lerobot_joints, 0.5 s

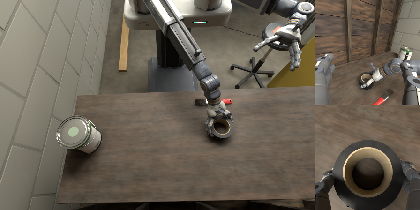R joints -28 77 186 0 -38 90, 709 180 31, 56 30 -77, 47 -88 0, 106, tips 0 -62 147, 12 60 147, -12 62 147. L joints 48 90 4 84 -84 2, 531 337 327, 79 -60 -11, -60 -80 3, 126, tips 0 75 145, 12 -74 147, -12 -74 147. Torso joints 648. Camera 975 -96 885, -42 -3 -91, 2 100 -5
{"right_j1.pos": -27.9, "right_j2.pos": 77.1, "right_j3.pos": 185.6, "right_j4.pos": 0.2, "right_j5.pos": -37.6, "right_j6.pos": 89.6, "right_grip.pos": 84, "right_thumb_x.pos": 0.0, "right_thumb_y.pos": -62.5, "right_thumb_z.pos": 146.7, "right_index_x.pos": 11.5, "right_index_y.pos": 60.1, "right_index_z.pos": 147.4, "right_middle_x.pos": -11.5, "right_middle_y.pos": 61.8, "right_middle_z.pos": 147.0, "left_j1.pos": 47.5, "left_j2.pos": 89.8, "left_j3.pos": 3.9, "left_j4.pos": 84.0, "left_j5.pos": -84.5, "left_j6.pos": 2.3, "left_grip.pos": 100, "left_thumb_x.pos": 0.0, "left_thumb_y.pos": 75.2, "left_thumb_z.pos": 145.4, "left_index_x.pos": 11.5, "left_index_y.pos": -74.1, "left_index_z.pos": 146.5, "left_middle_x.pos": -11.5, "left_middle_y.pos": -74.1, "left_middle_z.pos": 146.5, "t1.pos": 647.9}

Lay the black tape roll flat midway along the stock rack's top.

{"right_j1.pos": -27.0, "right_j2.pos": 80.1, "right_j3.pos": 178.8, "right_j4.pos": -0.6, "right_j5.pos": -40.5, "right_j6.pos": 90.4, "right_grip.pos": 72, "right_thumb_x.pos": 0.0, "right_thumb_y.pos": -28.7, "right_thumb_z.pos": 146.8, "right_index_x.pos": 11.5, "right_index_y.pos": 33.7, "right_index_z.pos": 148.4, "right_middle_x.pos": -11.5, "right_middle_y.pos": 33.2, "right_middle_z.pos": 148.0, "left_j1.pos": 47.5, "left_j2.pos": 89.8, "left_j3.pos": 3.8, "left_j4.pos": 84.0, "left_j5.pos": -84.4, "left_j6.pos": 2.3, "left_grip.pos": 100, "left_thumb_x.pos": 0.0, "left_thumb_y.pos": 75.2, "left_thumb_z.pos": 145.4, "left_index_x.pos": 11.5, "left_index_y.pos": -74.1, "left_index_z.pos": 146.5, "left_middle_x.pos": -11.5, "left_middle_y.pos": -74.1, "left_middle_z.pos": 146.5, "t1.pos": 647.9}
